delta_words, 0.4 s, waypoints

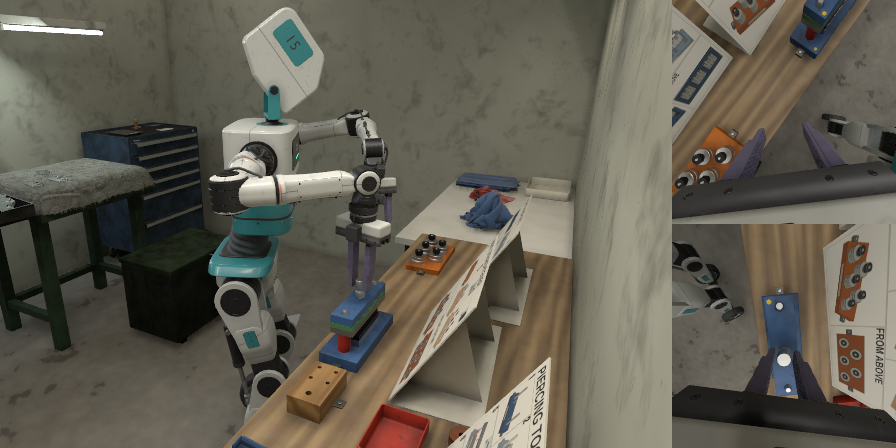R 70 521 1062, 0 100 0, 77 0 -64, 33. L 137 515 1416, 7 98 -20, -95 0 -31, 68. Base. Camera 687, 1 33 94, 100 -2 0

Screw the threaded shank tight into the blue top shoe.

R right 0 ccw 54 L right 0
